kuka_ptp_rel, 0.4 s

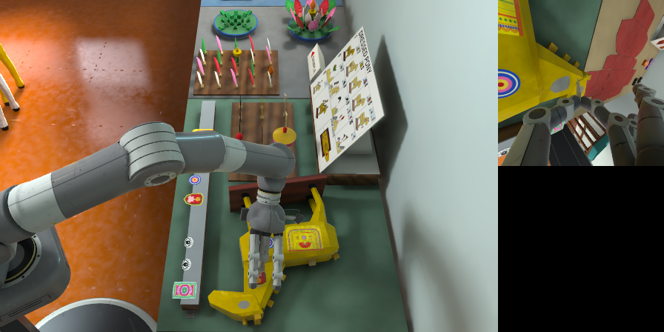R joints 20 62 22 78 -80 97 106, 578 -198 136, -45 -47 -76, -24 -76 61, 0, tips 0 -12 175, 30 99 175, 0 6 178, -30 103 174. Torso joints 792. Base. Camera 279 -698 1266, 31 55 -78, 87 -50 -1

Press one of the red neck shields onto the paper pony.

PTP_REL {A1 -0.23, A2 2.03, A3 -0.08, A4 -0.81, A5 0.35, A6 -1.43, A7 1.18}
SET_thumb({thumb_x 0.0, thumb_y -3.2, thumb_z 2.3})
SET_middle({middle_x 0.0, middle_y 6.0, middle_z 3.8})
